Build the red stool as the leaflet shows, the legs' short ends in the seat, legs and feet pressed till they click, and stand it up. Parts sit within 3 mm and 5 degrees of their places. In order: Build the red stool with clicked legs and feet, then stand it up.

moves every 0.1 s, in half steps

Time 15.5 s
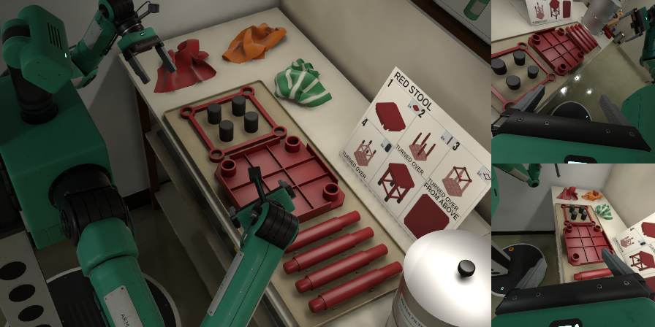C546 R503774488486557581587468537110e464792380 L440779596553561441452464420110e365821657

R497498500 L497498500
R497494500 L497494500
R497484500e500484500 L497484500e500486500
R497470500e500468500 L498472501e499472498
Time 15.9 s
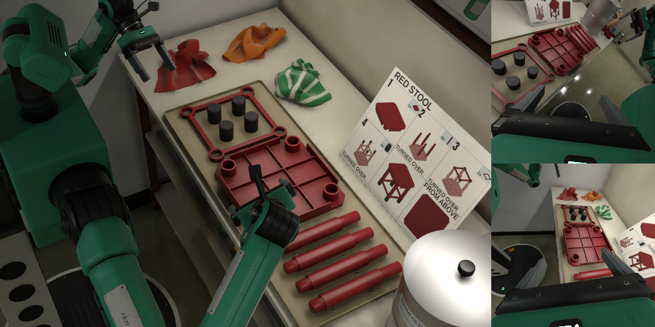C546 R503772488486557581587468537110e464791380 L440776596553561441452464420110e366819657

R497458500e502456499 L497458500e500462500
R497448500e504450499 L497450500e505454503
R497448500e504450499 L498450501e505452503
R497456500e502454499 L498456501e503458500
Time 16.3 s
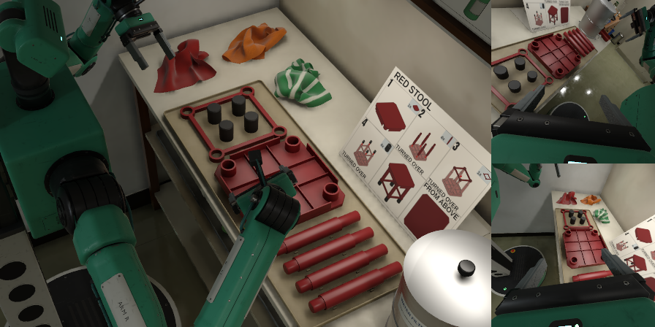C546 R503761488486557581587468537110e464781380 L440766596553561441452464420110e366810658

R497460500e500458500 L497458500e502460499
R497456500e503456500 L497456500e500458500
R496456501e503456500 L497456500e500460500
R497456502e502454499 L497458500e500460500
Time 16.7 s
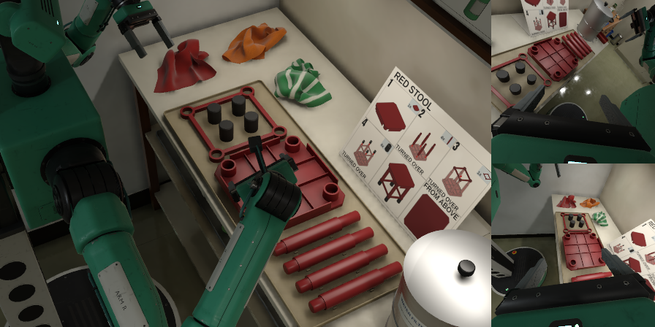C546 R503752488486557581587468537110e464772380 L440757596553561441452464420110e367800658

R498460501e500458500 L497460500e499462498
R497458500e500456500 L497458500e499460498
R497456500e500456500 L497458500e499460498
R497462500e500460500 L497464500e495464497
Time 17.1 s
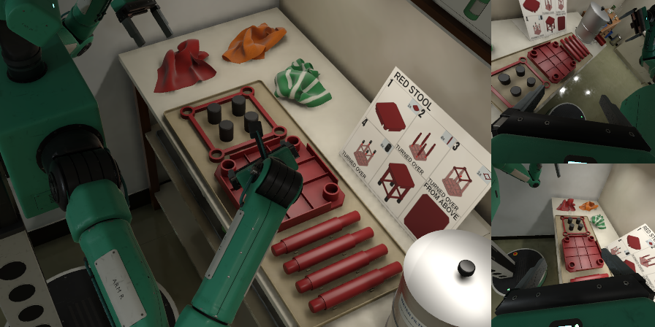C546 R503743488486557581587468537110e464763380 L440748596553561441452464420110e366791658

R497476500e497472500 L497476500e492476493
hold
R497496500
L498498501
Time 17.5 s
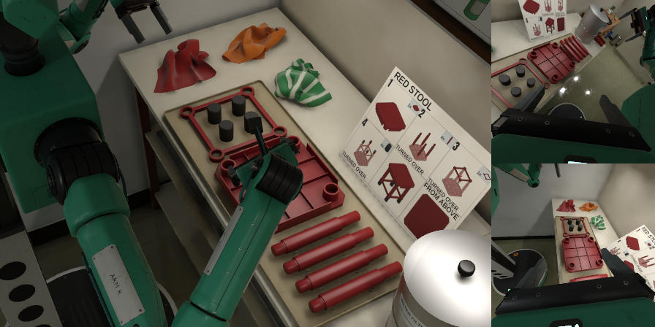C546 R503742488486557581587468537110e464760380 L440747596553561441452464420110e365789657

hold
hold
B499499500
B496490500
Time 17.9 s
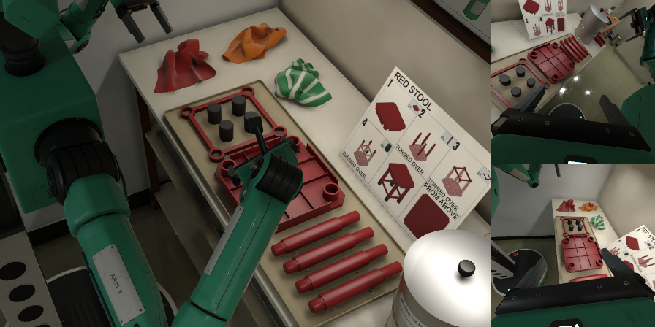C546 R503741488486557581587468537110e464759380 L440747596553561441452464420110e365788657

B491476499
B486463498
B482454497
B481451498
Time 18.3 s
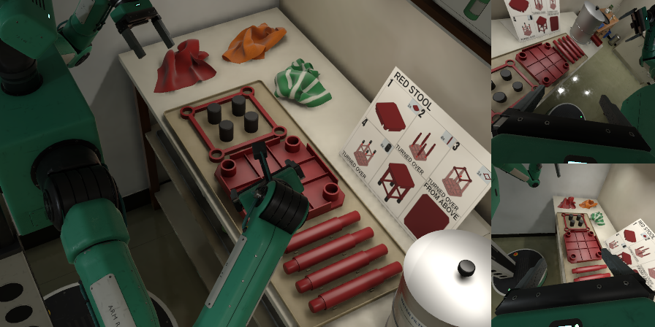C546 R505741469487557581587468537110e465760364 L443746577553561441452464420110e368788642

B482455498
B486464498
L496500511 B492478499
hold
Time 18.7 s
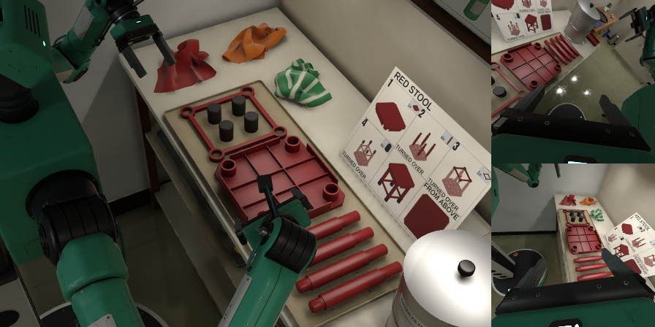C546 R507742453487557581587468536110e467759347 L445746562553561441452465420110e370788625

hold
hold
hold
hold
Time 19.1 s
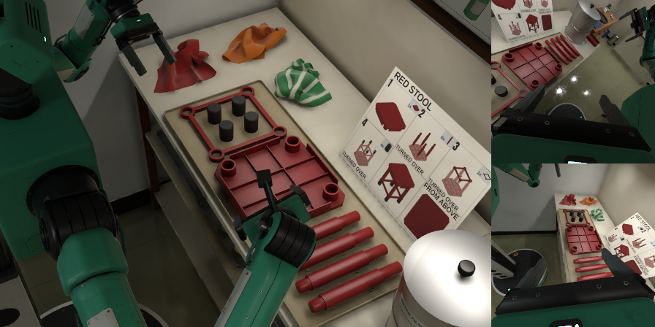C546 R507741455487557581587468537110e467759347 L445746564553561441452464420110e371788625

hold
hold
hold
hold
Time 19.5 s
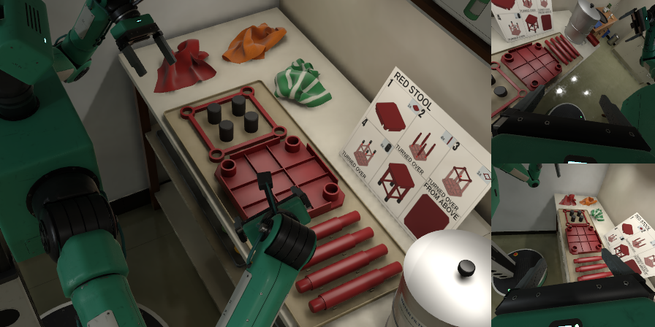C546 R507741455487557581587468537110e466759347 L445746563553561441452464420110e371788625

hold
R502512503502508503500 L508516514504496502495
R510528510506516508494 L522534531508492504485
R518542516509524511500 L532550546511488507500
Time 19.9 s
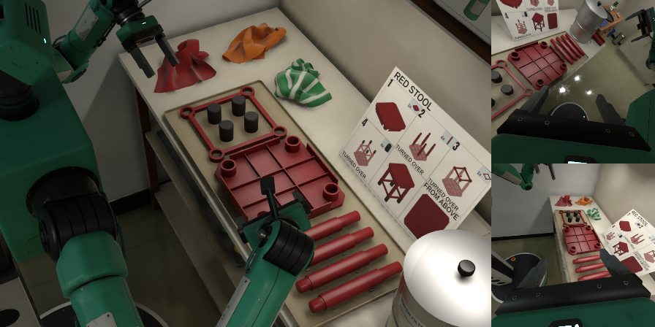C546 R509746456491554584591470528104e465763347 L449751568554564445455466417095e369789625

R522550518508528514496 L540562557512484509490
R522554521510532515500 L544568562515484509500
R523554520511532514496 L545568564516484508490
R525556519511532514500 L544568565516482508500
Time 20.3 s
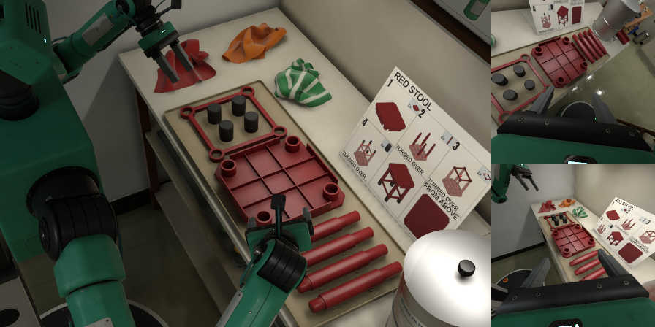C546 R514758461506547588598480504096e458772348 L459767581555573459468473409075e365790624

R525556519510532515495e473520498 L545570567516482510490e499508496
R525556519510534515500e475512497 L546570565516482510500
R525556519508534514496 L546568565516482508490
R524556517508532514500 L544568565516482508500
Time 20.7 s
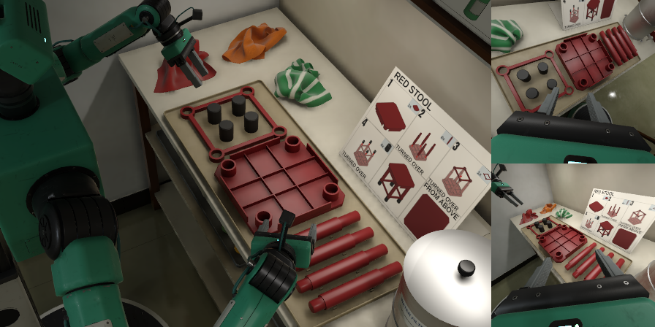C546 R520771465522543588597492479087e453776348 L469782595553581474482482403055e365791623

R524558517510532515496 L544568565516482508490
R526558520510532515500 L546568565516482508500
R529558523507532515495 L545568564515482509491
R531560529504534518500 L544564562515482509500
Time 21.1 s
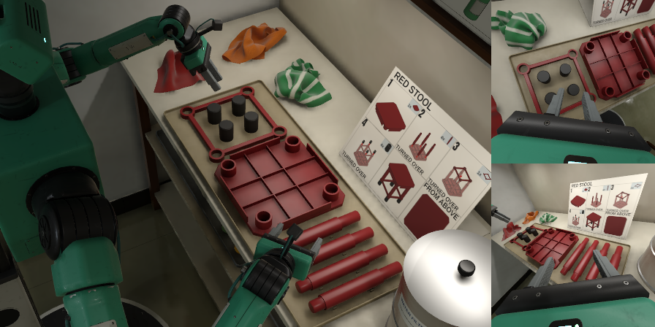C546 R527784470538541583590506456078e452780350 L479798609549587490495491400036e368792622

R532562534502534519495 L540558557516484508496
R534562540499532518500 L530546545512488506500e528510491
R536562546495530519494 L520530532508490504500
R537560550490530520500 L511514517
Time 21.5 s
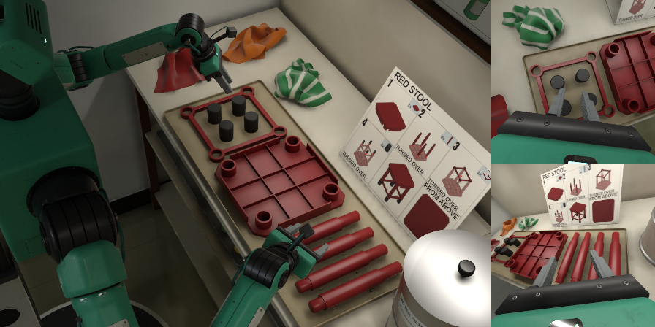C546 R535798479550549572575517436067e456797365 L485807618545589501504499400032e373794621

R539560556486528521495
R537556563483524521500
R538552567479522522494
R537548570476520521500
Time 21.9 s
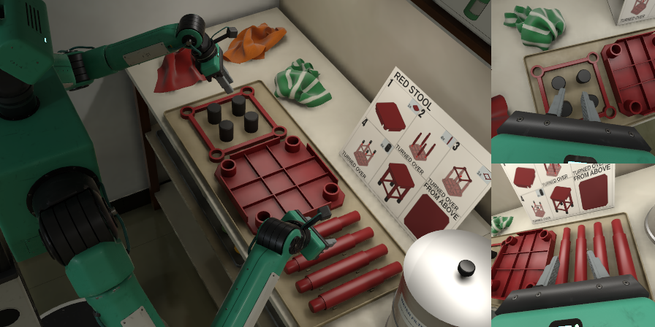C546 R544811493552566554559518421056e466811389 L485808618546589501504499400032e374794621

R536544571473516521496
R533538571470512521500
R533534571469510519496
R532530569472508519500e573466603
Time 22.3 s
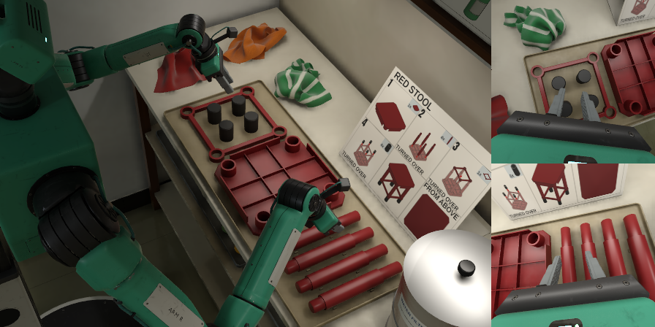C546 R552820509544583533550508414048e481811415 L485808618546589501504499400032e374794621

R528524565474506518500e580448582
R521516550478504515500e570446560
R513510533485502510500e551456542
R507502515494500505500e525474521
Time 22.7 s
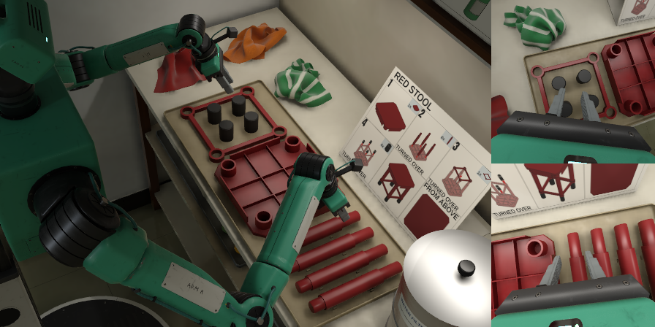C546 R556824519537591519547500411048e495801428 L485808618546589501504499400032e374794621

R500498503498500501497
R498498497500500500497
hold
hold
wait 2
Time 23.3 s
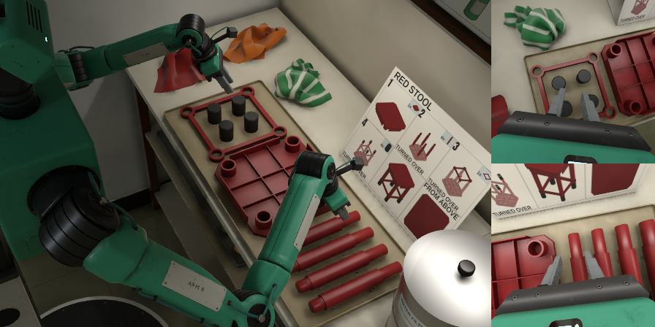C546 R556824520536591519547500412045e496800429 L485808618546589501504499400032e373794621

hold
R499496496 L498496497
hold
L498496497
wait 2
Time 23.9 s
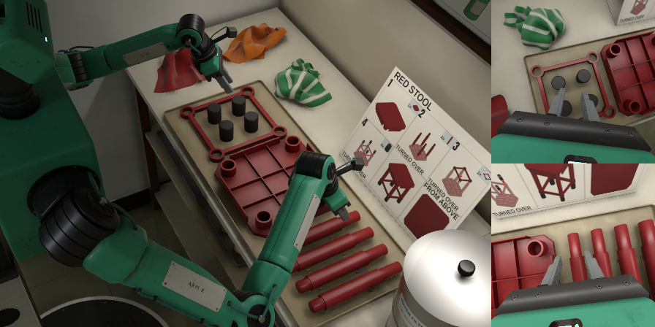C546 R556823519536591519547500412045e496800429 L485807618546589501504499400032e373793621

R506514495e508492494
R513532494e513484487
R520546500e509492498
R523554507
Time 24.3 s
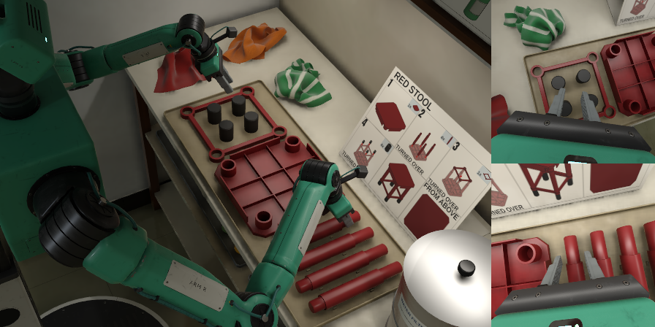C546 R560831519536591519546500411045e497798427 L485807618546589501504499400032e373794621

R517548509
R512534506
R506518501
hold
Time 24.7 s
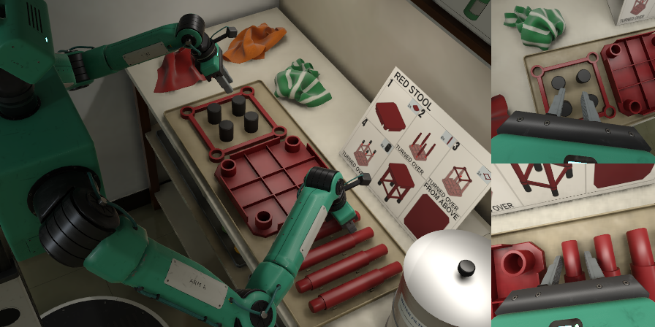C546 R563838521536591519547500411045e497799430 L485807618546589501504499400032e373794621

hold
R497496500501500502460
R499498498501500502460
R500498500500500500463
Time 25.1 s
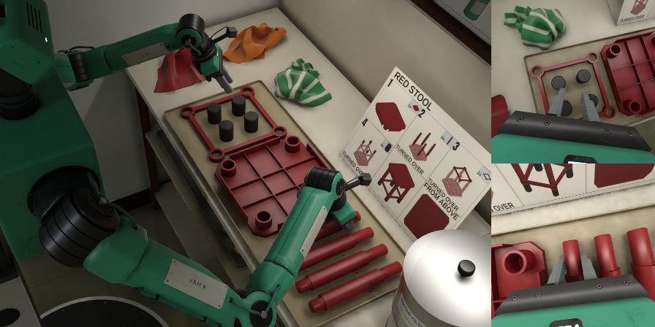C546 R562838521536591519547501412029e497799430 L485807618546589501504499400032e373794621

hold
R499498498
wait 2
R496474498502500499500
R490446500503498498500
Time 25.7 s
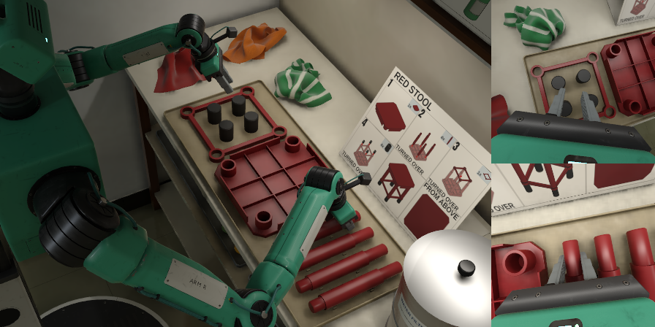C546 R562836521536591520547501412029e497799429 L485807618546589501504499400032e373794621

R488420514508496494500
R488408530514492492500
R488412550521488488500
R487426561526484485500 L499498498
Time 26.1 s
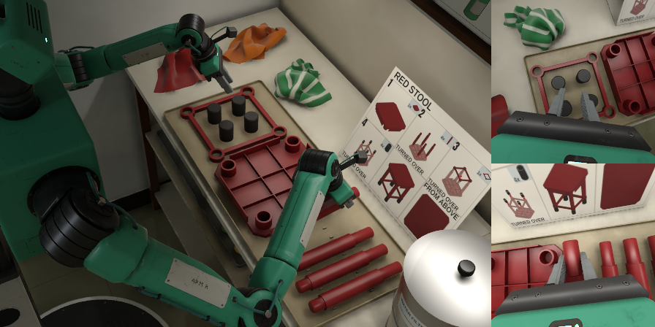C546 R560818527541586531552506415029e499796429 L485807618546589501504499400032e373794621

R485436565528484481500
R484438561528484481500
R481440556529484482500
R480440552529484482500
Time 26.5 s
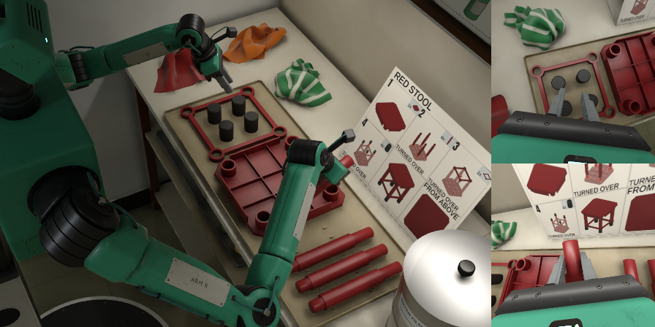C546 R557805541547571553563515424029e498797430 L485807618546589501504499400032e374794621

R477440551530484479500
R477440551530482479500
R476444550529482482500
R474444548529484482500
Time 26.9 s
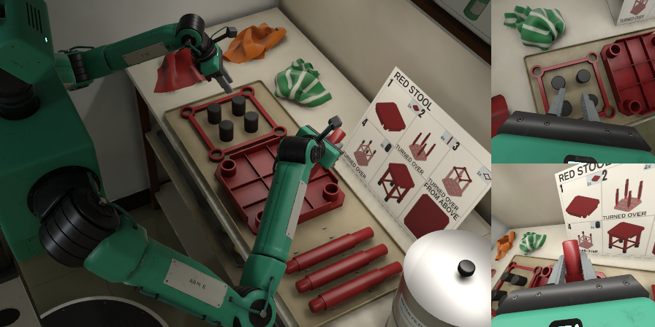C546 R552793553547550572575520437029e496799432 L485807618546589501504499400032e374794621

R473446547529484482500
R473448547528484481500
R470452546528484481500
R470454546528484481500
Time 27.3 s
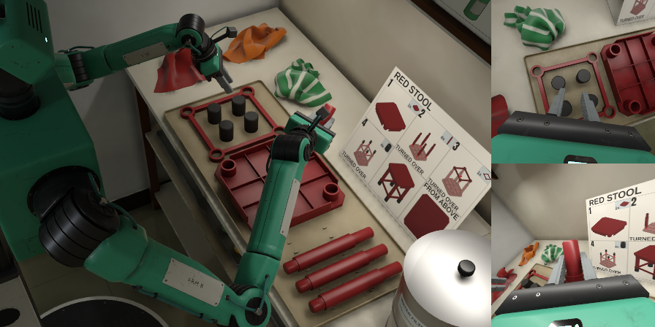C546 R546782563544527586584521451029e494802435 L485807618546589501504499400032e374794621

R472458545529484482500
R472460545529482482500
R472464545528482481500
R472466545528484481500
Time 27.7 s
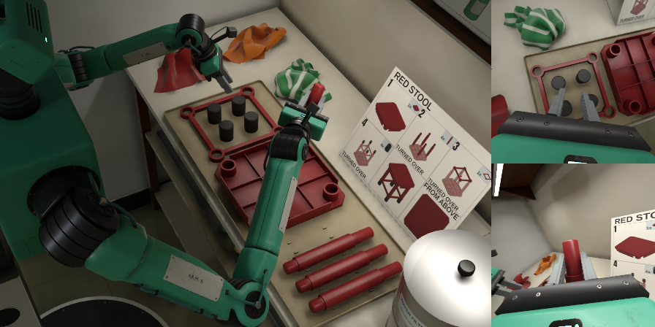C546 R541774573535505593592518464029e493802439 L485807618546589501504499400032e374794621

R471468544528484481500
R472472542528484481500
R475478540529484482500
R476482537529482482500
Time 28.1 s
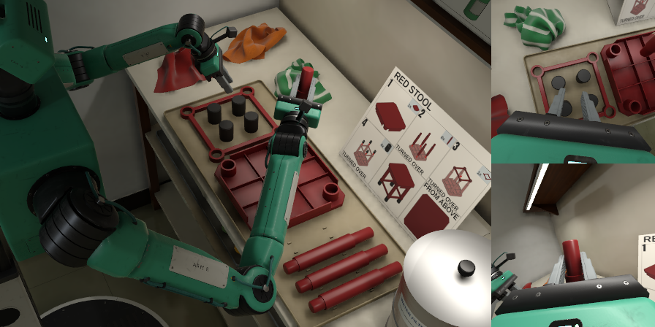C546 R535768584521477595598510480029e498797443 L485807618546589501504499400032e374794621

R476492534526484482500e538444532
R478504527525486483500e525456539
R484522515516490488500e508480532
R491534505506494495500
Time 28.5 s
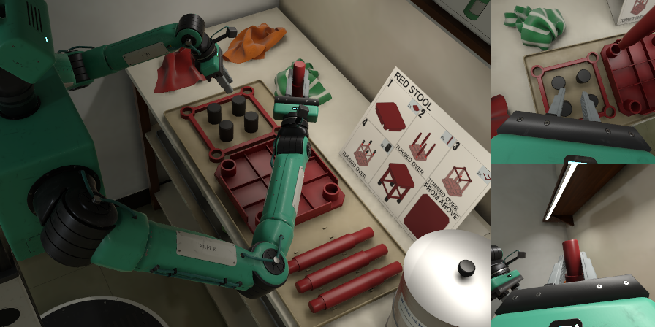C546 R531770590508460591600500491029e503789450 L485807618546589501504499400032e373794621

R496522498
R499506496
hold
hold
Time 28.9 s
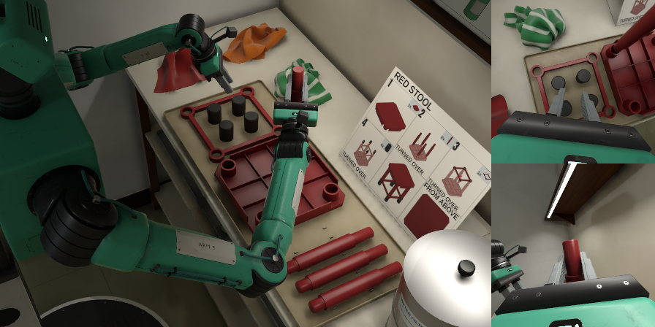C546 R530773590507459591600500492029e502789450 L485807618546589501504499400032e373793621

R499510498e503494508
R499524498502500499500e505492509
R500536497e500498510
R500540497
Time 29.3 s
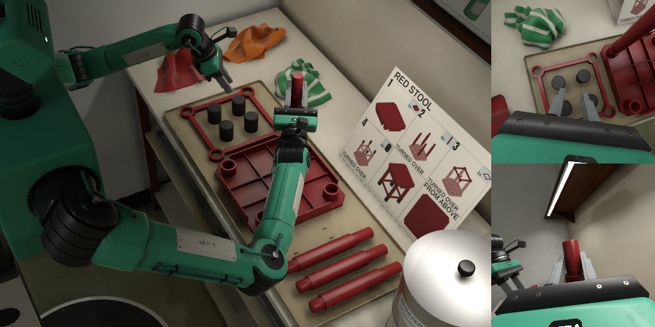C546 R531779591507459591600500492029e503789451 L485807618546589501504499400032e373794621

R500540497
R498534497
R498528497
R500526497
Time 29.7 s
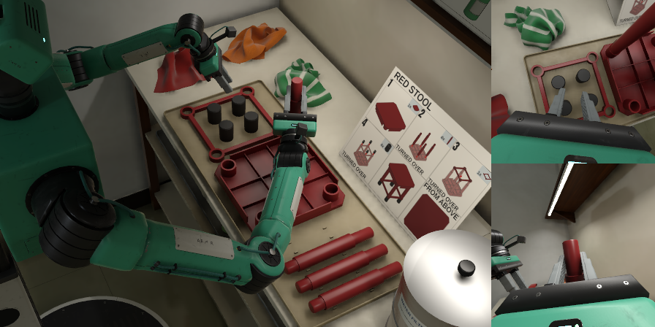C546 R530782591507457590600500493029e502789453 L485807618546589501504499400032e374794621

R502514496
R502504496
R502498496
R500492497
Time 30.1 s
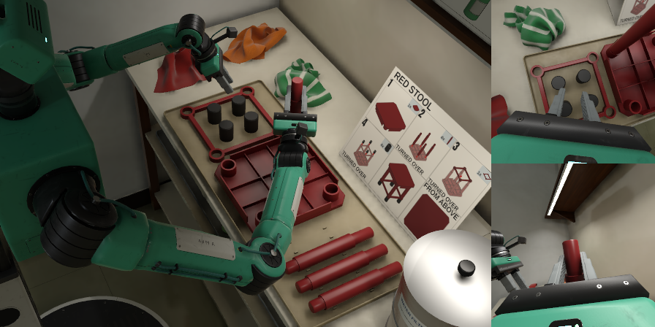C546 R530782591507458590600500492029e502789453 L485807618546589501504499400032e374794621

hold
R499490496
R498492497
hold
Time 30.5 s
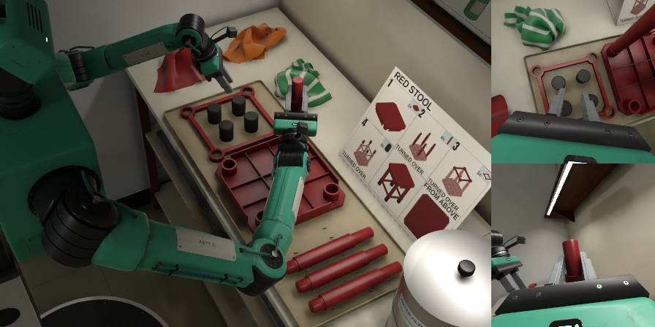C546 R531782590507458591600500492029e502789452 L485807618546589501504499400032e374794621

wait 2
R499498498
R498502497498500501523
R498502497
hold
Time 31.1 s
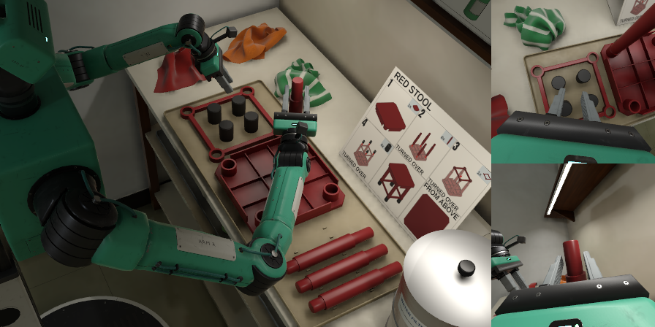C546 R530782591507459591600500492051e502789452 L485807618546589501504499400032e373794621

hold
hold
hold
hold
R498496471
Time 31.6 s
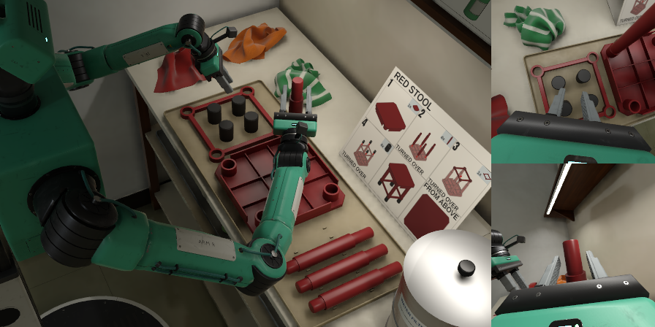C546 R530782590507459591600500492052e502789452 L485807618546589501504499400032e373794621

R497492444
R498492417497502502500
R503496404492506506500
R518506410485510510500
